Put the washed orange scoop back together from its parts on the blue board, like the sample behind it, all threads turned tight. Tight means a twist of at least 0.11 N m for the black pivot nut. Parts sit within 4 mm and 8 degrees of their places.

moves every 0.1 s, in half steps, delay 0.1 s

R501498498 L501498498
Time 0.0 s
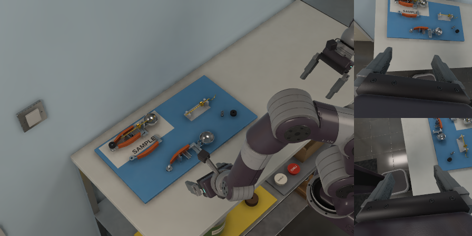C552 R605800514446574460434492575094e643691519 L514803435467573560585494553094e556696401

B503504498
B512514493
B523526488
B531534484
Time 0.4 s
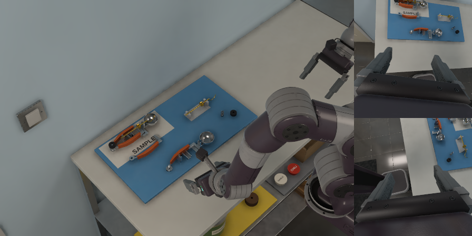C552 R601800514444573461436492576094e637691518 L510802437468573560586495551094e549696402

L483508499 B533537482
B530534483
B523525488
B511512494
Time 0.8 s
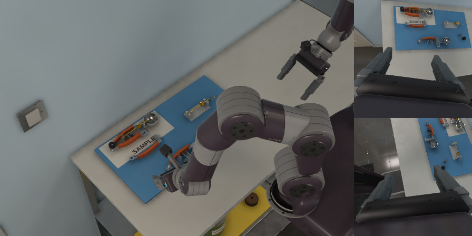C552 R584800514444574463439493579094e625691516 L489804440472574562588494548094e533696404

hold
hold
hold
hold
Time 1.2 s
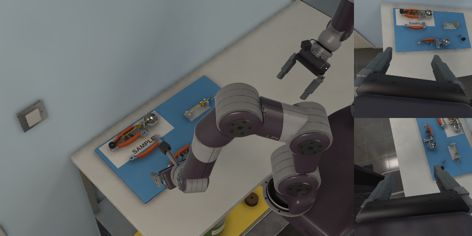C552 R586800514443573464439492579094e623691516 L490802441471573562588495547094e529696405

hold
hold
hold
hold
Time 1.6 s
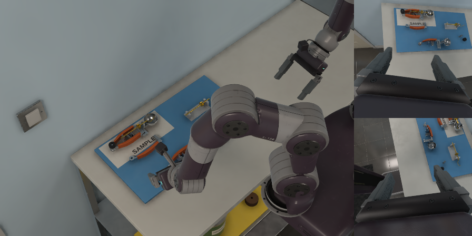C552 R583800514443574463439493579094e622691516 L488804441472573562588494547094e528696405

hold
R503506500e500508500 L503506500e500508500
R498522499e500524500 L498522499e500524500
R498540499e499540502 L498540499e498540499
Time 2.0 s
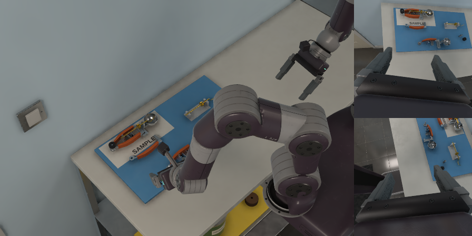C552 R584801514443574464439492579094e622691516 L489804441472573562588494547094e528697405

R501550498e498550506 L500550500e496550499
R503554500e498552509 L503554500e494554501
R503548500e499548504 L503546500e497548500
R501542498e500544497 L501540498e500542500
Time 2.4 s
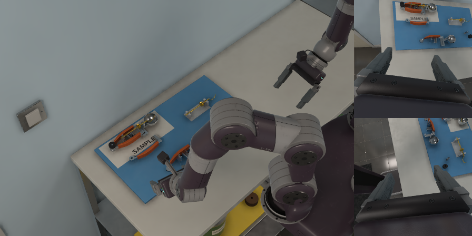C552 R584813514443574463439492579094e622704518 L489816441472573562588494547094e527709405

R501540498e501542496 L501540498e503542500
R501534498e502538491 L501536498e507540501
R501520498e502524491 L501520498e508524499
hold
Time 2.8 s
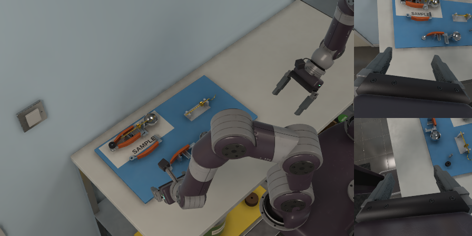C552 R584820514443574464439492579094e622710517 L489823441472573562588494547094e528715405

hold
hold
hold
R499500502500500500460
